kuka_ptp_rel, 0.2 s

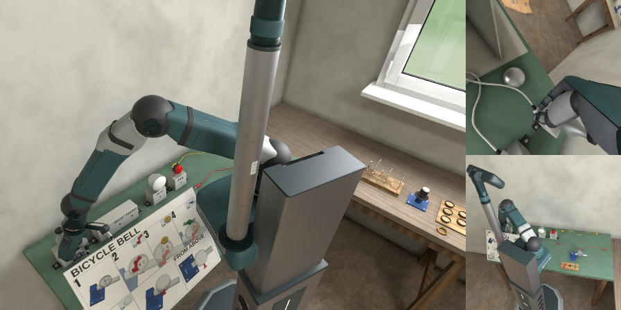R joints -71 59 88 17 -50, 264 530 79, 38 -30 -87, -35 83 -44, 0, tips 14 35 125, 16 55 125, 7 45 63. Torso joints 743. Camera -432 452 953, 66 -43 -61, -49 -87 9

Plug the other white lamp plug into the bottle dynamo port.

PTP_REL {A1 -0.99, A2 4.83, A3 -5.63, A4 0.59, A5 -3.05}
GRIP(0.0)
